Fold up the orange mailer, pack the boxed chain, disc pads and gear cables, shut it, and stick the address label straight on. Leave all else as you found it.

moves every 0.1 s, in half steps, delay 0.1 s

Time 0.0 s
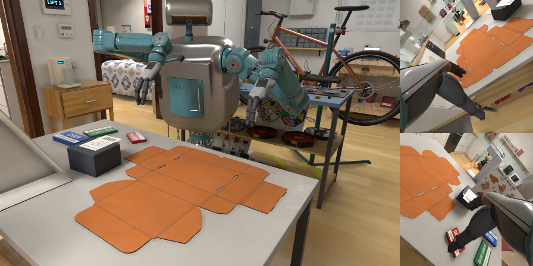C520 R458561509500600500451500413096t515488623i521606624m504606625e402513559 L552571481500600500549500587096t515512623i521394624m504394625e604570538

hold
R500494500 L500496500
R500482502e503478507 L500484500e502486500
R502468502e505460513 L502468502e502468502
R502456502e509448516 L502454502e503454505
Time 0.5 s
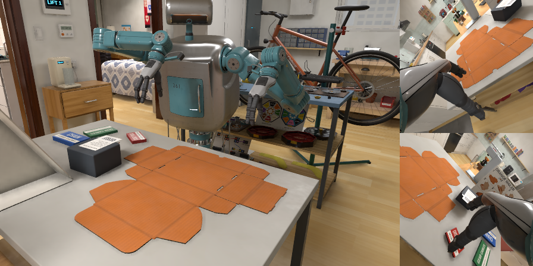C520 R458557509500600500451500413096t515488623i521606624m504606625e403508560 L552568481500600500549500587096t515512623i521394624m504394625e605567538

R502448502e508444518 L502446502e506446501
R500444500e508442518 L500444500e507442497
R500446500498500500500e507444516 L498448500e506446499
R500452500e507448516 L500452500498500502500e505448503
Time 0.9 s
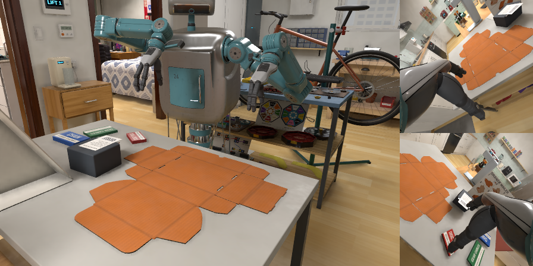C520 R458546509500600500451500413096t515488623i521606624m504606625e404496564 L552556481500600500549500587096t515512623i521394624m504394625e606555538

R498458500e507454514 L500456500e505454503
R498464500e506460511 L500464500500500500500e504458503
R500464498e506460509 L500464498e502458500
R500464498e506462509 L500464500e502458502
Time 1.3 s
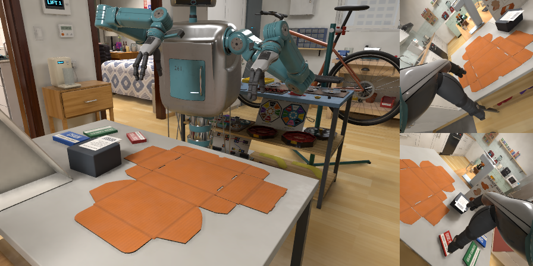C520 R458537509500600499451500413096t515488623i521606624m504606625e406486567 L552547481500600500549500587096t515512623i521394624m504394625e607545538

R500462500e506460509 L500462500e502456502
R500464500e506458509 L498464498e502456502
R498472498502500500500e507462508 L498472498e501462506
R498486498e503478505 L500486500e500476508
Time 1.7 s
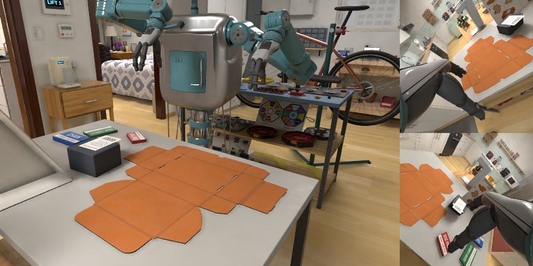C520 R458530509500600500451500413096t515488623i521606624m504606625e407478569 L552540481500600500549501587096t515512623i521394624m504394625e607536539

Re500492502 Le500492502
R500502500
L498498500500500500500
hold
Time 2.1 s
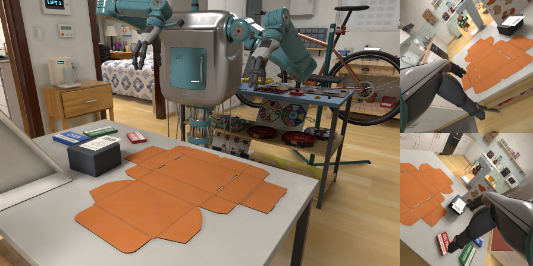C520 R458530509500600501451500413096t515488623i521606624m504606625e407477569 L552540481500600500549500587096t515512623i521394624m504394625e607535540

L500498500
B500503500
B500510498
B500520496
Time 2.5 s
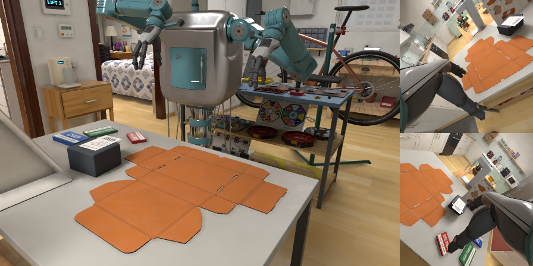C520 R458530508500600500451500413096t515488623i521606624m504606625e409477568 L553539480500600500549500587096t515512623i521394624m504394625e609535539

B501530494
B501539493
B501547492
B502554490
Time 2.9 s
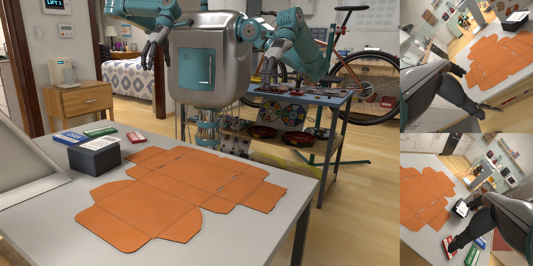C520 R470530501500600500449500414096t515488623i521606624m504606625e422477562 L564539471500600500551500586096t515512623i521394624m504394625e621535528

B502560489
B502564488
B502566488
B502567487
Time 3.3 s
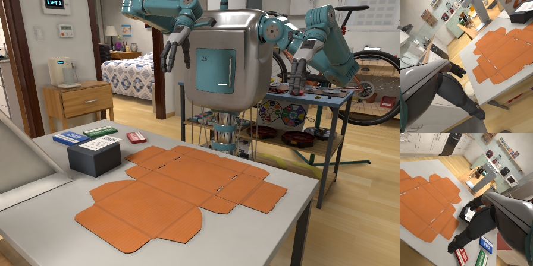C520 R491530487500600500446500416096t515488623i521606624m504606625e444477550 L583540454500600500554500584096t515512623i521394624m504394625e642535510

B502566487
B502564488
B501561489
B501557490
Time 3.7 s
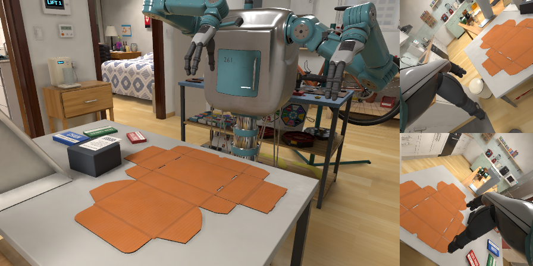C520 R510530473500600500443500418096t515488623i521606624m504606625e466477538 L602540437500600500557500582096t515512623i521394624m504394625e662535490

B501551491
B502543492
B501534493
B501525495
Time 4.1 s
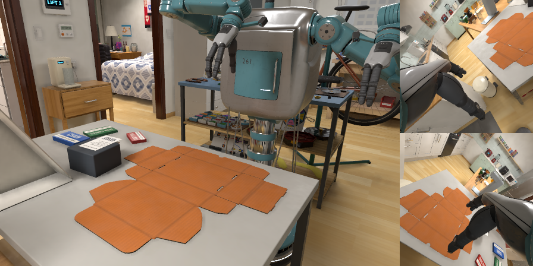C520 R524530463500600500441500419096t515488623i521606624m504606625e481477529 L614540424500600500559500581096t515512623i521394624m504394625e676535476

B500516497
hold
hold
hold
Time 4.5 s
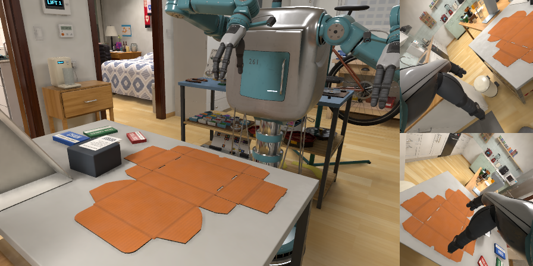C520 R526530461500600500441500420096t515488623i521606624m504606625e484477527 L617540422500600500559500581096t515512623i521394624m504394625e679535473

hold
L502502498
hold
hold
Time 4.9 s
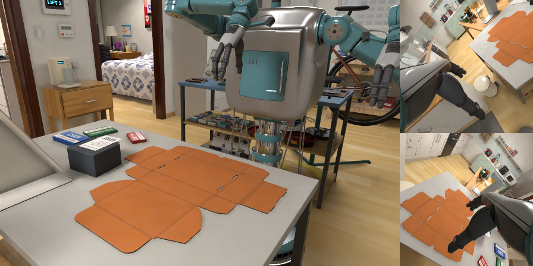C520 R526530461500600500441500420096t515488623i521606624m504606625e484477527 L617540422500600500559500581096t515512623i521394624m504394625e679535473

hold
hold
hold
R504502501501500496500
R512508500502500490500
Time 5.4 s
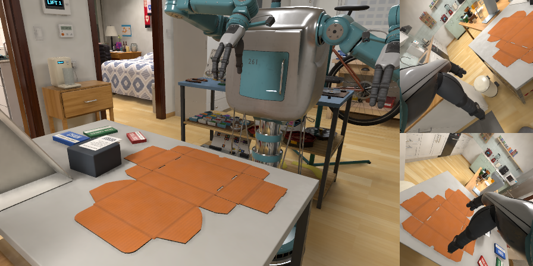C520 R526530461500600500441500420096t515488623i521606624m504606625e484477527 L617540422500600500559500581096t515512623i521394624m504394625e679535473

R526514501504502480500
R540520502507502469500e495522497
R556524504509504455500e492526498
R571524504512508443500e490536498
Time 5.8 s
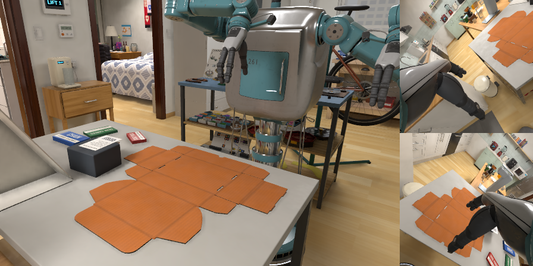C520 R534533461518598504441514420096t515488623i521606624m504606625e483482526 L617540422500600500559500581096t515512623i521394624m504394625e679535473

R583516503512512433500e491548496
R591506503516516422500e488556500
R594486499521520410500e487562501
R591466492525526401500e489570504
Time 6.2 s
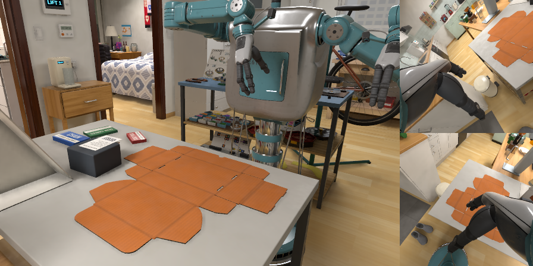C520 R554535462565575509451551429096t515488623i521606624m504606625e481493526 L617540422500600500559500581096t515512623i521394624m504394625e679535473

R582446480528534394500e491578506
R559424463534542385500e494582511
R524410446542548378500e494588517
R477408424549556371500e499594522
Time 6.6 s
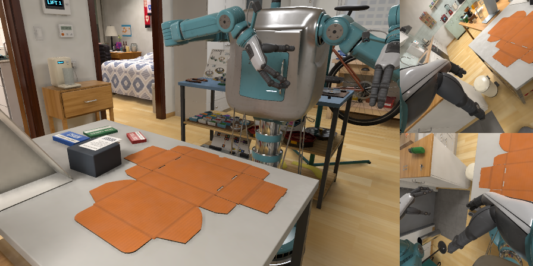C520 R571519456600504494494588454096t515488623i521606624m504606625e480510527 L617540422500600500559500581096t515512623i521394624m504394625e679535473

R426422405556562367500e502598529
R371454392562568362500e505598536
R321502389568572361500e510600541
R283556402574572360500e513594548
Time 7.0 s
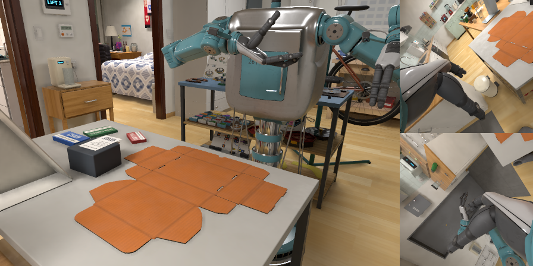C520 R549503433550437441564573476096t515488623i521606624m504606625e481529534 L617540422500600500559500581096t515512623i521394624m504394625e679535473

R278592429571568366500e509572547
R300594460562558380500
R338570485552544396500
R371538500542532409500
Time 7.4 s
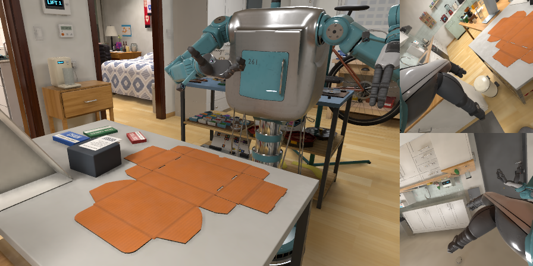C520 R502521420464469412591510460096t515488623i521606624m504606625e481539542 L617540422500600500559500581096t515512623i521394624m504394625e679535473

R396518507534526415500e473478513
R416512511531520419500e473476511
R435514517530516423500e473474511
R444518523534516425500e473472513
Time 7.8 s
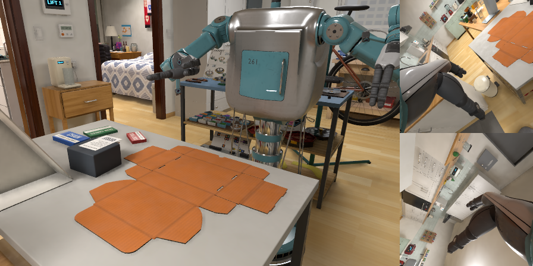C520 R481528422446521419575469442096t515488623i521606624m504606625e475534545 L617540422500600500559500581096t515512623i521394624m504394625e679535473

R449526530538518426500
R444546543544524427500
R435570558551530433500
R435584568553534444500e488498520
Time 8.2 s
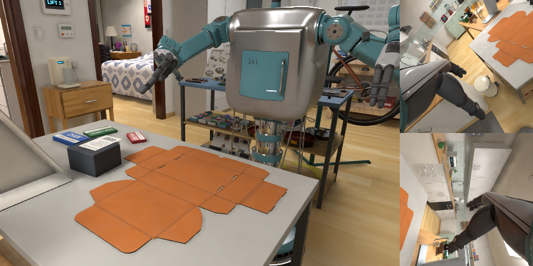C520 R469538431459568440542456421096t515488623i521606624m504606625e469529549 L617540422500600500559500581096t515512623i521394624m504394625e679535473

R442586574551532453500e492506517
R454580576549530461500e495508515
R462568576546528467500e495504513
R473558572541524472500e498504512
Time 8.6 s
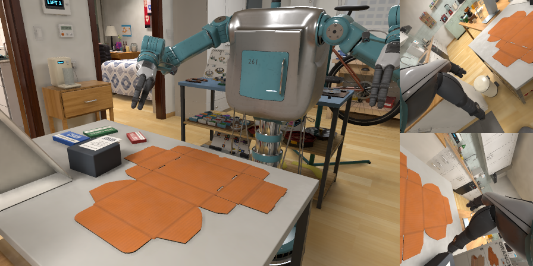C520 R459556448477595478510480403096t515488623i521606624m504606625e468531552 L617540422500600500559500581096t515512623i521394624m504394625e679535473

R482548566536520475500e498504510
R488536559531516478500e496502507
R492528549526514481500e496502507
R494520540519510486500e499502506
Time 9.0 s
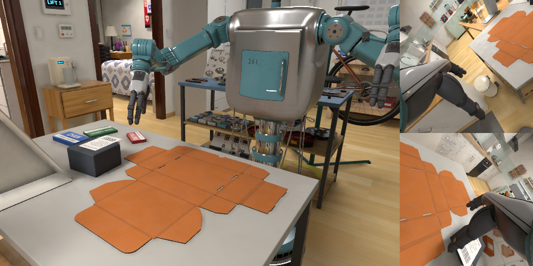C520 R456566463494600504495504400096t515488623i521606624m504606625e467531554 L617540422500600500559500581096t515512623i521394624m504394625e679535473

R496514528514508491500
R498508518509504494500
R500504508
hold
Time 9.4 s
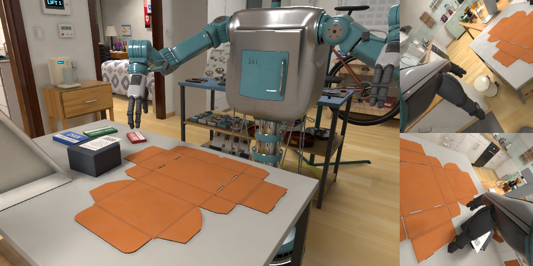C520 R456568469501599514491514401096t515488623i521606624m504606625e467532555 L617540422500600500559500581096t515512623i521394624m504394625e679535473

hold
R496512497t500503501i500497501m500497500 L462520488502506498500t500497501i500503501m500503500
R493524494t500506501i500496501m500498500 L423540476503510496500t500494501i500504501m500502500
R491532492t500502500i500499500m500498500 L408550471503512496500t500498500i500501500m500502500e478464446
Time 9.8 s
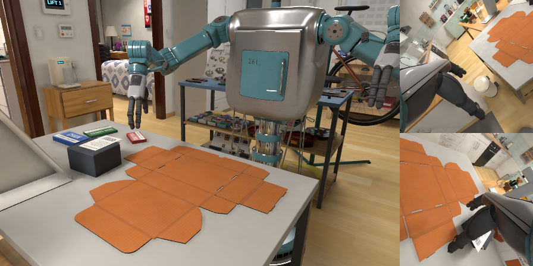C520 R455570469501599514491514401096t515489624i521604625m504605625e468532555 L611542420501600501561499579096t515511624i521396625m504395625e678531469

R493530492t500505500i500495500m500495500 L410550473503512496500t500496500i500505500m500505500e458486446
R495528493t500505500i500494500 L410550473502512498500t500495500i500506500e435514450
R493528492t500507500i500494500m500495500 L408548471502512498500t500493500i500506500m500507500e417536456
R493532494t500505500i500495500m500495500 L404550472502514498500t500494500i500505500m500505500
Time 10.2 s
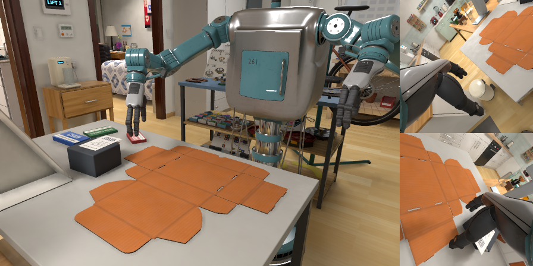C520 R454576467501599514491514401087t515496624i521597625m504600625e469534553 L592553414504600503568495573087t515504624i521403625m504400625e665532458

R493530494500502500500t500506500i500494500m500495500 L404550472502514498500t500494500i500506500m500505500
R493528494m500495500 L406550472503512496500t500494500i500506500m500505500
R493528494500500500500t500506500i500494500m500495500 L408548473503512496500t500493500i500506500m500507500
R493530494m500495500 L406550472502514498500t500494500i500506500m500505500
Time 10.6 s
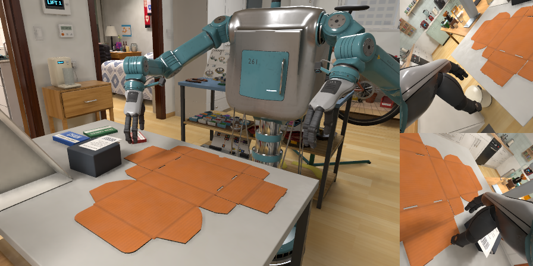C520 R452583466501599514490514402074t515503624i521590625m504594625e471535552 L573564409507600506574490566073t515496624i521410625m504407625e645539452

R493530492t500506500i500494500m500495500 L406550472502514498500t500494500i500506500m500505500
R491528492m500495500 L412550473503512496500t500495500i500505500m500505500
R491526494t500505500i500495500m500495500 L417552475501512496500t500495500i500505500m500505500
R495524495m500495500 L428566475500510498500i500503500m500505500
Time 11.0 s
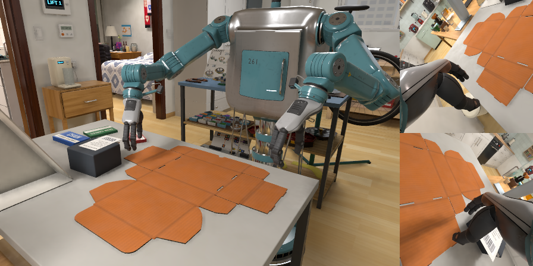C520 R450589465502599514490514401062t515509624i521584625m504587625e473536549 L554574403511599508580486559059t515489624i521417625m504414625e625540450

R497520495t500504500i500497500m500495500 L442578476m500501500
R497516495t500502500m500499500 L464578478t500492500i500505500m500502500
R496510497t500509500i500494500m500498500 L481568484t500500501i500501500m500502500
R498506500t500501500i500499500m500498500 L492544490t500502500i500499500m500503500
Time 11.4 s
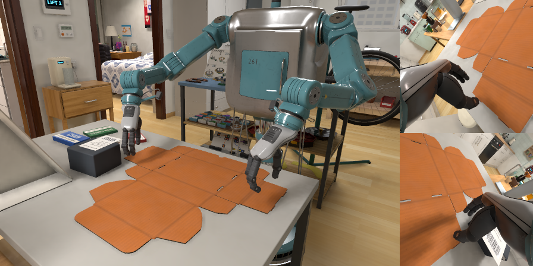C520 R450593464502599514490514401054t515513624i521580625m504583625e475536547 L544590398512599509582485556049t515483624i521422625m504417625e614541452

Ri500501500
R500500500
Rm500499500
R498504500 L500504500
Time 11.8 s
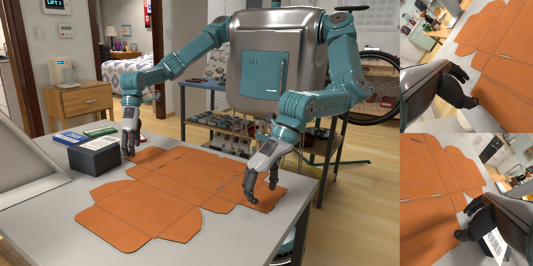C520 R450593464501599514490514401052t515514624i521580625m504581625e475536547 L543593398511599508582486556052t515487624i521420625m504420625e613542452

R493524503 L498524498500502500500
R487542505 L498544498
R489542504 L498540498
R498526502 L500526500
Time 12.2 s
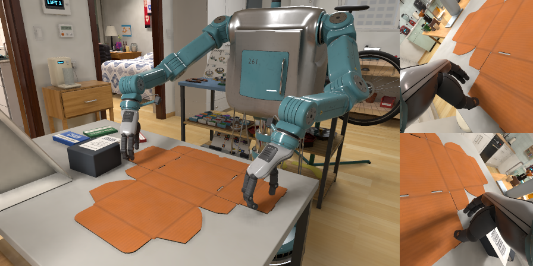C520 R448599464502599514490514401052t515514624i521580625m504580625e477537545 L543599397512599508582486555053t515487624i521420625m504420625e611542453

R506512509 L507512508
R514504519 L514504521
R522502533 L525504536
R532502543 L533504546
